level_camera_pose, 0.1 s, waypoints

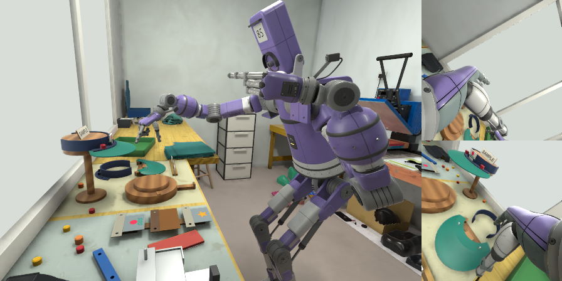R -290 254 1005, -4 100 -6, -75 -7 -66, 71, tips 15 -12 123, 15 105 124, 6 44 75, -10 40 67. L 96 -33 595, -64 -13 76, 77 -3 64, 71, tips 15 12 123, 16 -105 124, 6 -44 75, -10 -40 66. Base. Camera 379, 1 24 97, 100 -4 0
R428564501496600494425493434071t500500500i500500500m500500500r500500500 L524492399436487576577497564071t500500500i500500500m500500500r500500500 B500500500

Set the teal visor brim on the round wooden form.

R427565501496600494425493434050t500516501i500484498 L513501399440504580580504560050t500485500i500516498r500501500 B500499500
